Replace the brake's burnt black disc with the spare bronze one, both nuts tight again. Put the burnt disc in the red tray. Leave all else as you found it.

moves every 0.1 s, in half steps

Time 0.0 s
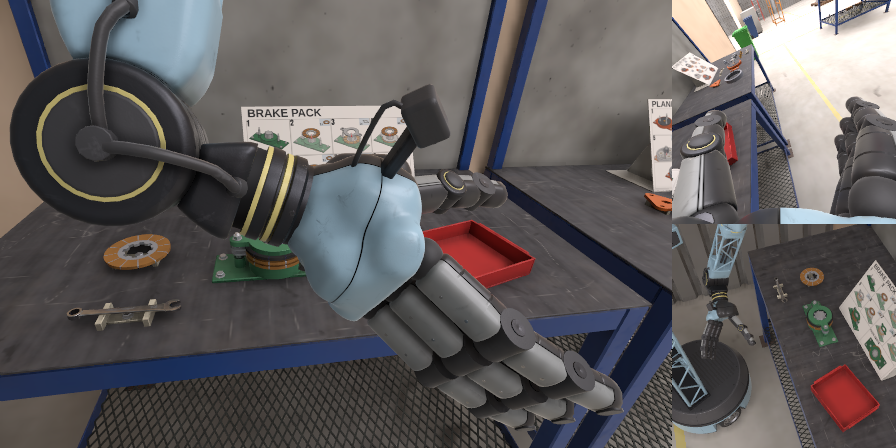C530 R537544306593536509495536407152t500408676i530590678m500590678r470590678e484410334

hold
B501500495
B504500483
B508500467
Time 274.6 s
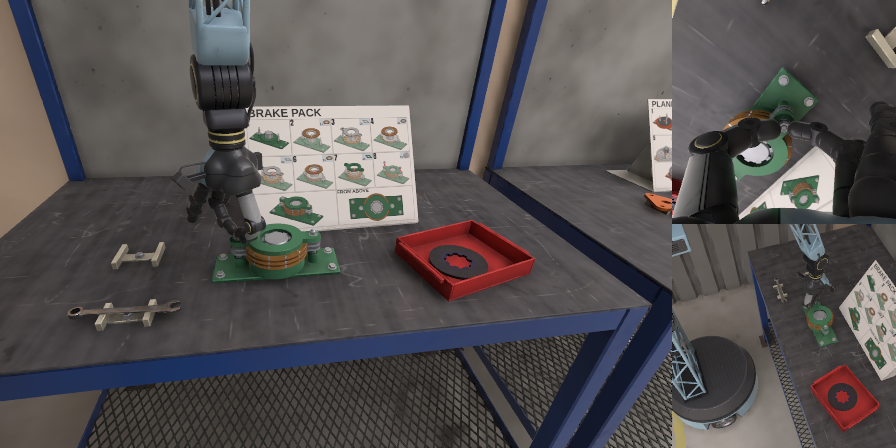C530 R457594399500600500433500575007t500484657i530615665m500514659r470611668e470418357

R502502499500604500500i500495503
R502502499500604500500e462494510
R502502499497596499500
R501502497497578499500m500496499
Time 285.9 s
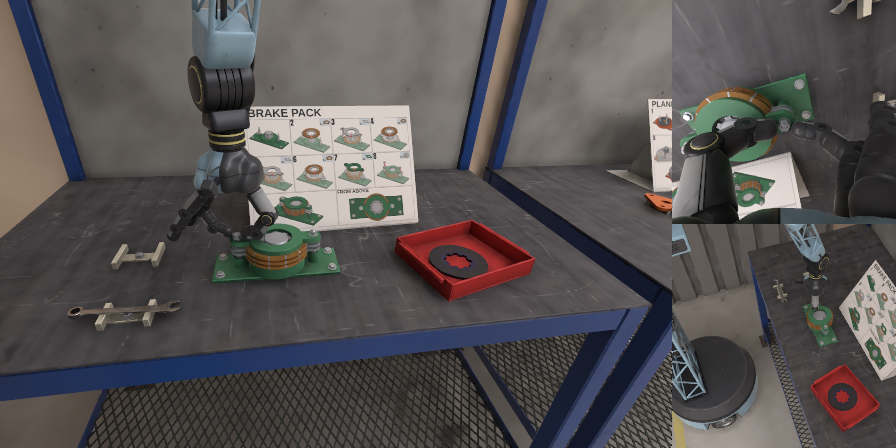C530 R457595399500600499400500506014t500481658i530617663m500518660r470618663e479422355

R500500500501400502500i500511491m500495500
R500500500501406502500t500504500m500494500e549524482
R500500500501418502500t500499499m500498499
R500500500500462500500t500501498i500497503m500495497r500498502
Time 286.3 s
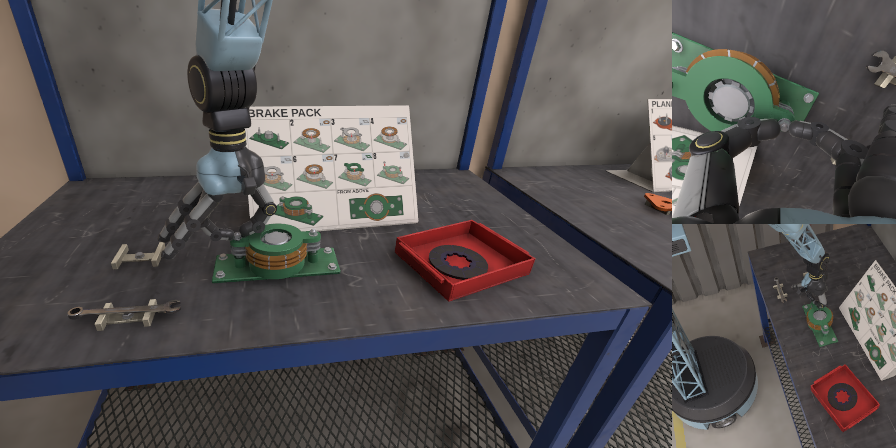C530 R457595399499600500416499446010t500483658i530625657m500516661r470624657e489426351

R500500500500512500500t500503497i500493506m500492495r500495505
R500500500500556500500t500504497i500493506m500491494r500493506
R500500500500582500500t500504498i500492506m500490495r500492506e467486514
R500500500500598500500i500492506m500493497r500492506
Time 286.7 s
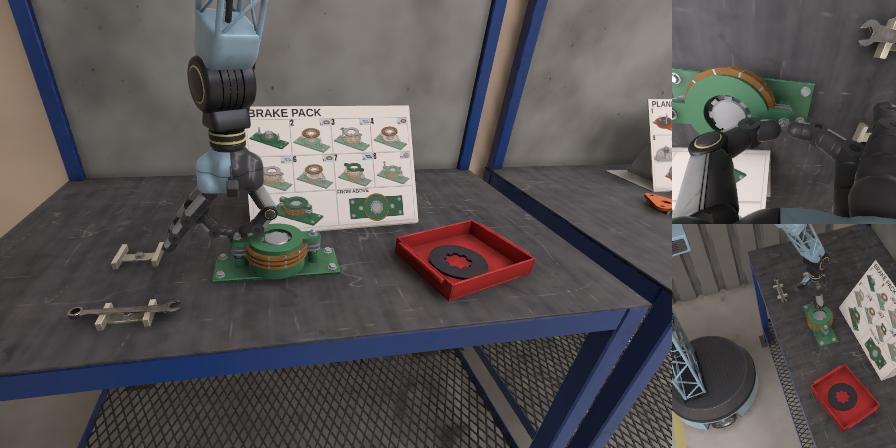C530 R457595399499600500401499485007t500484657i530616664m500514659r470616664e485424352

R500500500499604498500t500504498i500492506r500492506
R500502500499606498500i500492505r500492505
R500502500499606498500i500492505m500492497r500492505
R500502500500606500500i500492505r500492505
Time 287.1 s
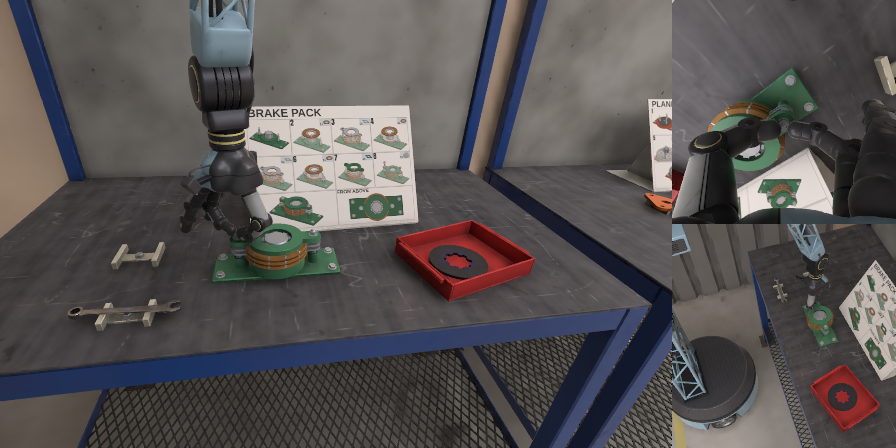C530 R457595399500600500417500556007t500484657i530606671m500514659r470606670e474420356

R502502499500604500500i500492504r500492505e458490512
R502502499498604501500t500505498r500492504
R502502499498604501500
R500502500499598498500i500495502r500496501
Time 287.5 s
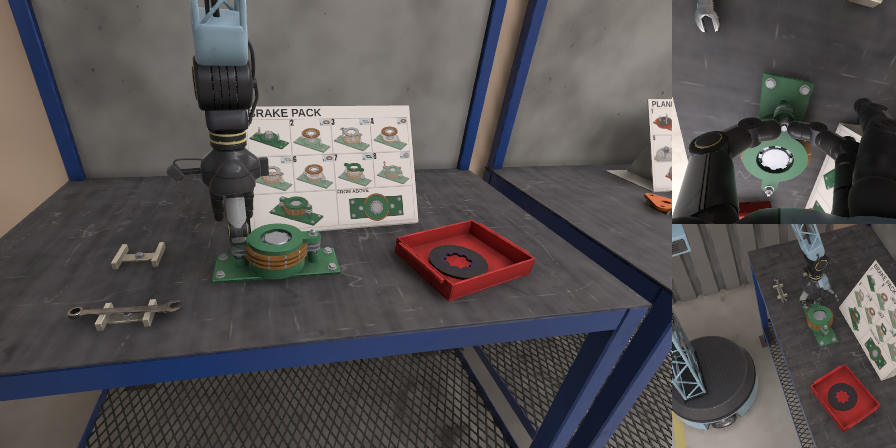C530 R457595399499600500477500597007t500484657i530599674m500514660r470597675e466418358

R499502498499588498500t500504498m500493497r500497501
Rt500502499i500499500m500497499r500499500
R500502500500500500500t500499500i500503499m500501500r500502499
R500502500500450500500
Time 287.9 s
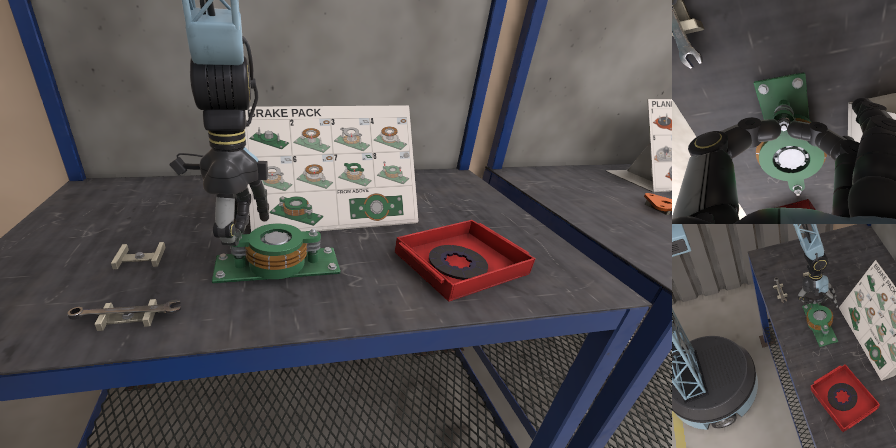C530 R458595399500600500501500600007t500484657i530598675m500514660r470597675e461417360

R499502498500414500500t500499500m500501500
R499502498501396502500t500498500m500502500r500501500
R502502499501392502500t500497500m500502500
R503502501500394500500t500495500m500504500
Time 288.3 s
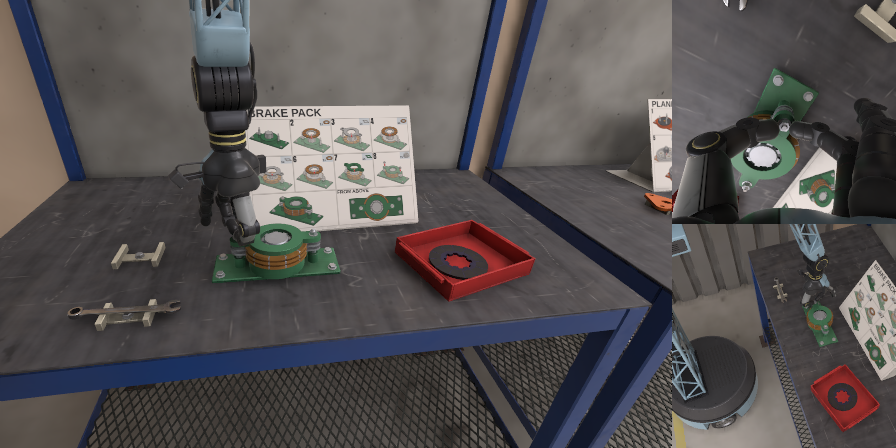C530 R457595399500600500435500576012t500481657i530599674m500517660r470598675e469418358

R500500500500394500500m500504500
R498500501500396500500t500498500e556516482
R500498500501396502500t500501501i500524484m500500501r500523485
R503500501501396502500t500505501i500526482m500496500r500527482
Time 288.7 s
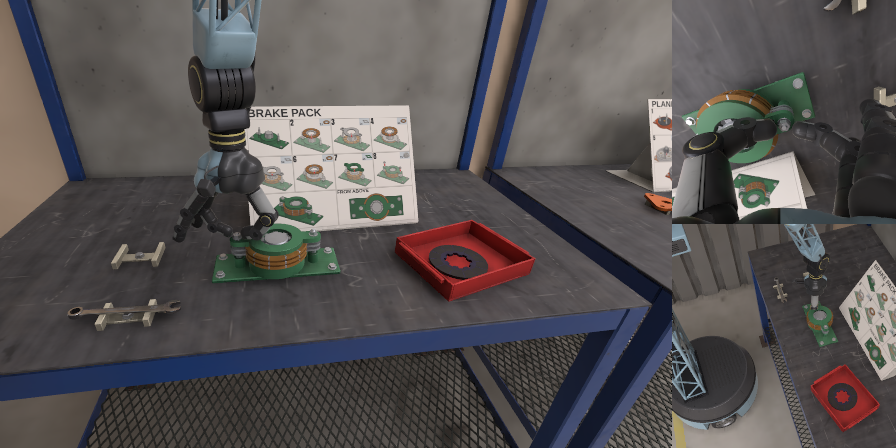C530 R457595399500600499401500511017t500479657i530612667m500520660r470610668e480422354

R500500500501398502500m500495500r500521485
R500500500502404499500t500505500i500507494m500495500
R500500500502414499500m500501500e537516484
R500500500500448500500t500503500m500501500
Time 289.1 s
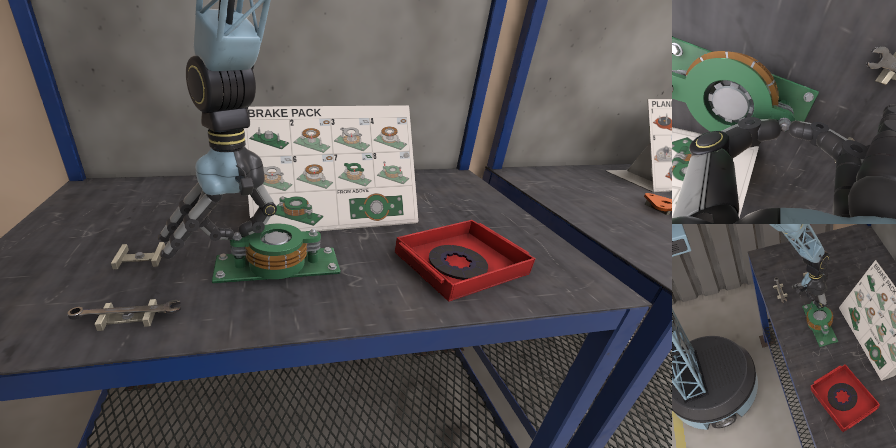C530 R457595399500600500414500449009t500484658i530625657m500517660r470624657e488426351

R502502499500496500500t500499500m500498499
R498500501500544500500t500500499i500498502m500494498r500498502
R497500499500576500500t500500498i500494505m500493497r500493506
R498500501500594500500t500502498i500493506m500493497
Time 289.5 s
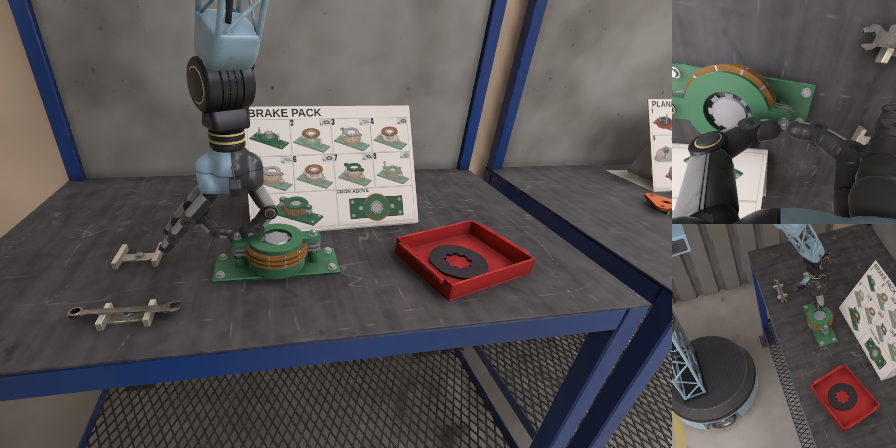C530 R457595399500600500402500480008t500484657i530621660m500515659r470620661e486425352

R502500499500598500500i500494505m500496499r500493506
R500500500500600500500i500494505r500494505
R500500500500602500500r500496503e456486516
R500502500498606501500i500498502r500499500
